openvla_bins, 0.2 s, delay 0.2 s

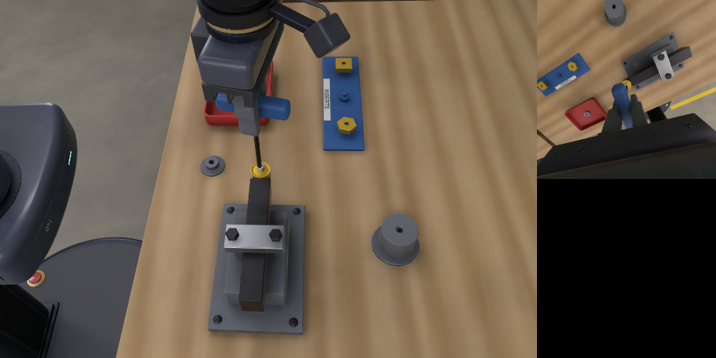R -17 -69 518, 6 57 82, -26 80 -54, 17. Base. Camera 559, -6 -57 -82

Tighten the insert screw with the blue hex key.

128 128 128 131 156 169 0 128 128 128
